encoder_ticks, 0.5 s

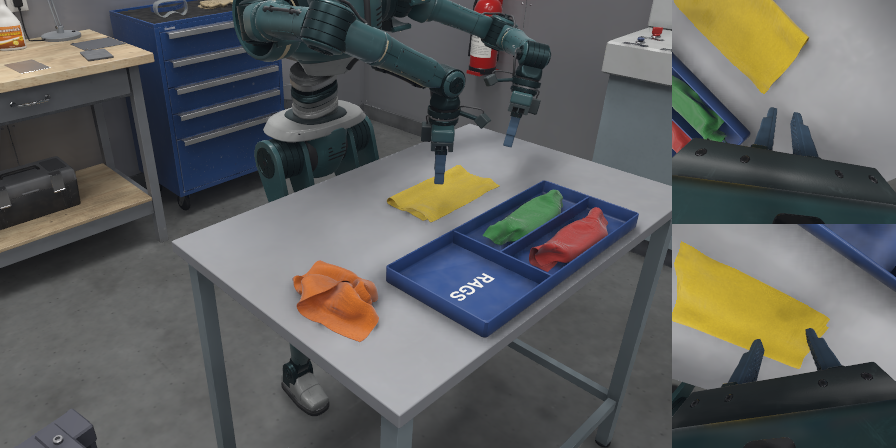R joints 99 16 -119 97 -83 62 38, 424 -37 85, -2 1 -100, 64 -77 -2, 59. L joints 51 54 -58 105 -99 81 -107, 437 214 92, 0 -30 -95, -50 83 -27, 21. Torso joints 466. Base. Camera 1201 -1049 665, -65 58 -49, 67 74 -2
3176,2226,690,3153,1108,2753,2477,59,2627,2667,1383,3245,926,2973,832,21,466,0,0,2048

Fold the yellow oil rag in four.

3168,2180,685,3151,1097,2737,2734,66,2628,2667,1383,3245,926,2974,832,21,466,0,0,2048
